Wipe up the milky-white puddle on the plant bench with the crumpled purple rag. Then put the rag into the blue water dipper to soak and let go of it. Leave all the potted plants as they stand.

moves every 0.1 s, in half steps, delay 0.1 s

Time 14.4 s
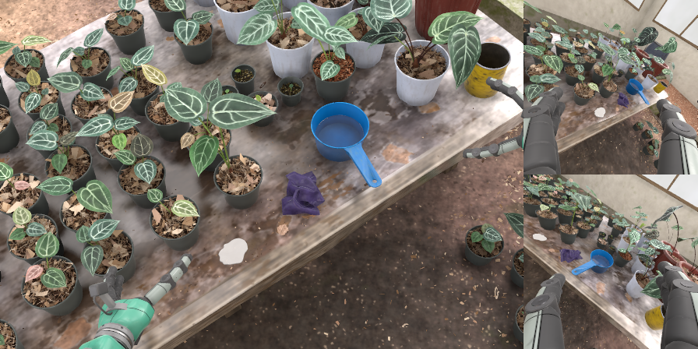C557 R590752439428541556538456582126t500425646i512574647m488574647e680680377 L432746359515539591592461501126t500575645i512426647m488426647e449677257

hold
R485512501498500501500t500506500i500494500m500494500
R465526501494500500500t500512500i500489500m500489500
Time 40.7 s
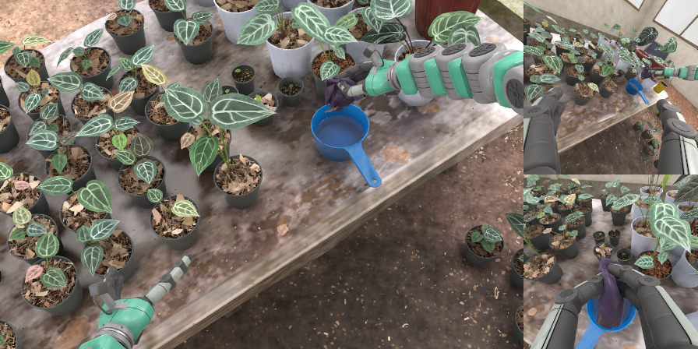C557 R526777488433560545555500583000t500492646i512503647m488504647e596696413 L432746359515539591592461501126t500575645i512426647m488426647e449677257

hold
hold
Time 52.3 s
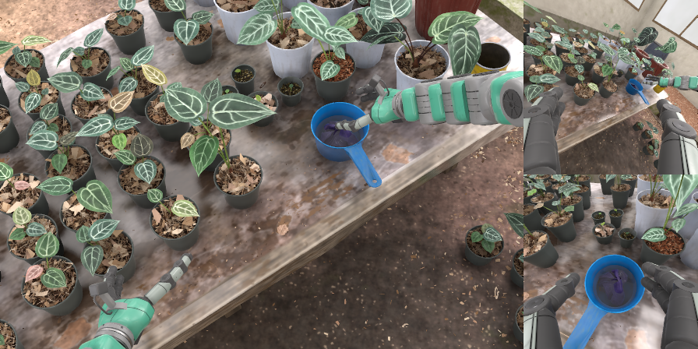C557 R533791478435561545556499583091t500445646i512553647m488553647e599700411 L432746359515539591592461501126t500575645i512426647m488426647e449677257

R541450453502498506500e556446477
R531456454502498506500 L500500500
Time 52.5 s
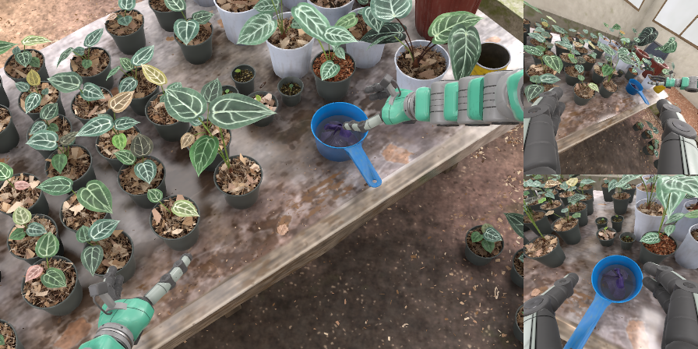C557 R536786474434560545556500583092t500445646i512554647m488554647e601697410 L432746359515539591592461501126t500575645i512426647m488426647e449677257

R524462465
R520474470501498502500 L500502500
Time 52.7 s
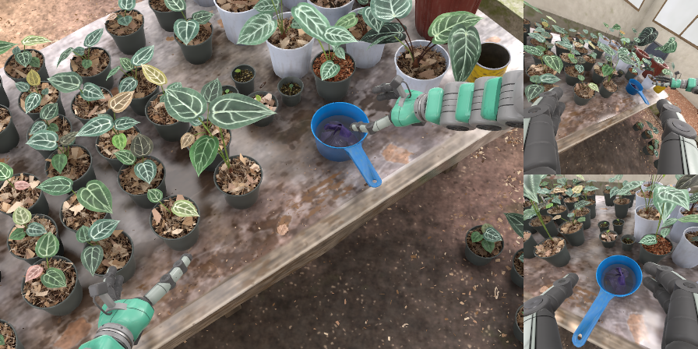C557 R540781469433558546556500583092t500445646i512554647m488554647e610690406 L432746359515539591592461501126t500575645i512426647m488426647e449677257

R510482484501498502500
L500500500
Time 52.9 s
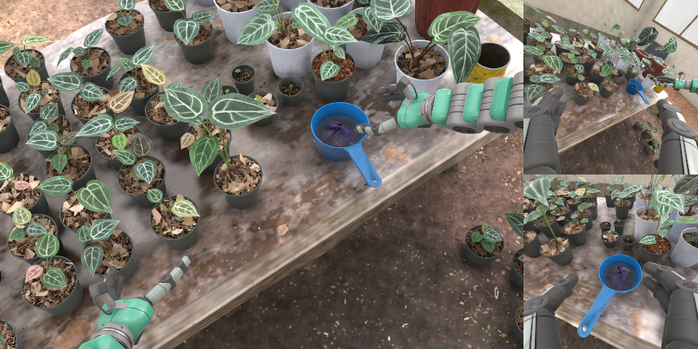C557 R541779467432557546556499583092t500445646i512554647m488554647e612689405 L432746359515539591592461501126t500575645i512426647m488426647e449677257

R501502497
hold
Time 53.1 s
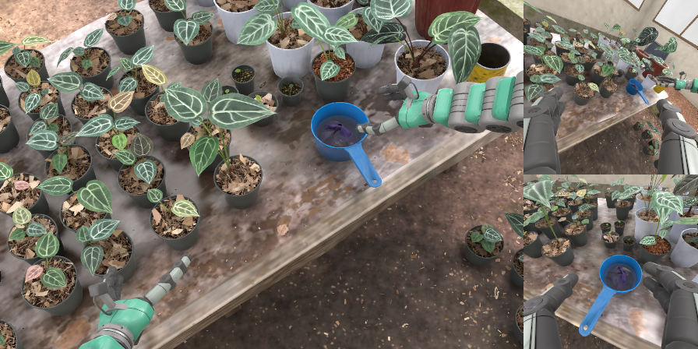C557 R541779467432557546555500583092t500445646i512554647m488554647e612688405 L432746359515539591592461501126t500575645i512426647m488426647e449677257

hold
hold
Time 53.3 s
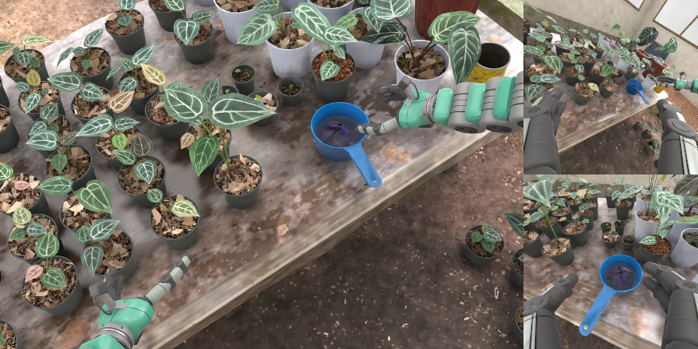C557 R541779467432557545555500583092t500445646i512554647m488554647e612688405 L432746359515539591592461501126t500575645i512426647m488426647e449677257

hold
hold
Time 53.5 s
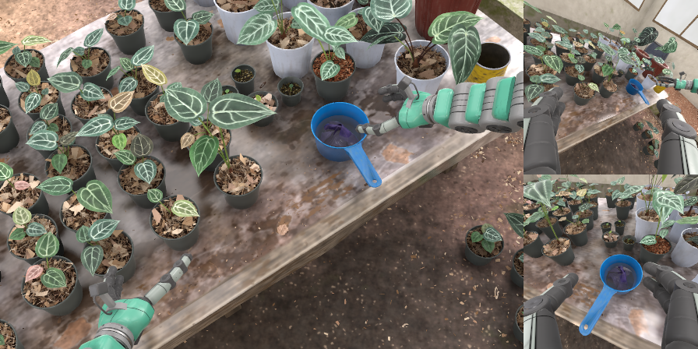C557 R541779467432557545555500583092t500445646i512554647m488554647e612688405 L432746359515539591592461501126t500575645i512426647m488426647e449677257

hold
hold
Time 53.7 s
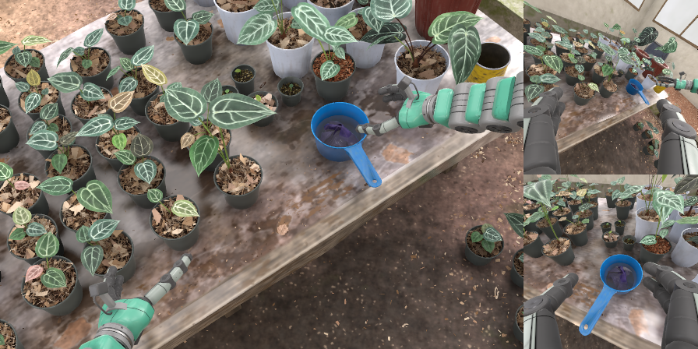C557 R541779467432557545555500583092t500445646i512554647m488554647e612688405 L432746359515539591592461501126t500575645i512426647m488426647e449677257

hold
hold
